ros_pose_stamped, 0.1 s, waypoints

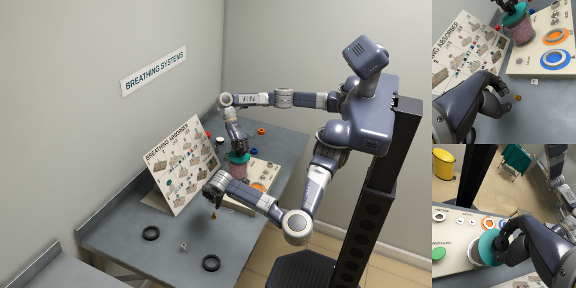R 482 42 1015, -1 0 -100, -86 50 1, 38, tips 15 17 124, 24 71 126, 7 70 125, -9 41 66, -21 39 60. L 461 317 928, 0 0 -100, -64 77 0, 20, tips 15 -30 124, 24 -64 125, 6 -64 125, -10 -40 66, -21 -39 59. Base. Camera 23 1275 1928, 35 -75 -56, -90 -44 3
right_pose: {position: {x: 0.4821, y: 0.0421, z: 1.0151}, orientation: {x: 0.499, y: -0.867, z: -0.003, w: 0.003}}
right_gripper: {position: 0.0383}
right_thumb: {thumb_x: 0.0149, thumb_y: 0.0172, thumb_z: 0.1242}
right_index: {index_x: 0.0239, index_y: 0.0707, index_z: 0.1256}
right_middle: {middle_x: 0.0065, middle_y: 0.0703, middle_z: 0.1254}
right_ring: {ring_x: -0.0094, ring_y: 0.0405, ring_z: 0.0661}
right_little: {little_x: -0.0210, little_y: 0.0388, little_z: 0.0596}
left_pose: {position: {x: 0.4609, y: 0.3173, z: 0.9283}, orientation: {x: 0.342, y: -0.940, z: 0.001, w: 0.001}}
left_gripper: {position: 0.0195}
left_thumb: {thumb_x: 0.0148, thumb_y: -0.0297, thumb_z: 0.1242}
left_index: {index_x: 0.0239, index_y: -0.0644, index_z: 0.1251}
left_middle: {middle_x: 0.0063, middle_y: -0.0642, middle_z: 0.1251}
left_ring: {ring_x: -0.0099, ring_y: -0.0400, ring_z: 0.0660}
left_little: {little_x: -0.0213, little_y: -0.0392, little_z: 0.0594}
base: {forward: 0.0000, left: 0.0000, turn_left: 0.000}

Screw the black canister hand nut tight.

right_pose: {position: {x: 0.4834, y: 0.0410, z: 1.0140}, orientation: {x: 0.417, y: -0.909, z: 0.001, w: 0.002}}
right_gripper: {position: 0.0208}
right_thumb: {thumb_x: 0.0169, thumb_y: 0.0398, thumb_z: 0.1202}
right_index: {index_x: 0.0229, index_y: 0.0617, index_z: 0.1236}
right_middle: {middle_x: 0.0055, middle_y: 0.0617, middle_z: 0.1226}
right_ring: {ring_x: -0.0104, ring_y: 0.0405, ring_z: 0.0631}
right_little: {little_x: -0.0210, little_y: 0.0388, little_z: 0.0576}
left_pose: {position: {x: 0.4615, y: 0.3167, z: 0.9281}, orientation: {x: 0.345, y: -0.939, z: -0.002, w: 0.001}}
left_thumb: {thumb_x: 0.0148, thumb_y: -0.0295, thumb_z: 0.1242}
left_index: {index_x: 0.0239, index_y: -0.0645, index_z: 0.1251}
left_middle: {middle_x: 0.0063, middle_y: -0.0644, middle_z: 0.1252}
left_ring: {ring_x: -0.0099, ring_y: -0.0400, ring_z: 0.0661}
left_little: {little_x: -0.0211, little_y: -0.0392, little_z: 0.0600}
base: {forward: -0.0001, left: 0.0001, turn_left: 0.000}
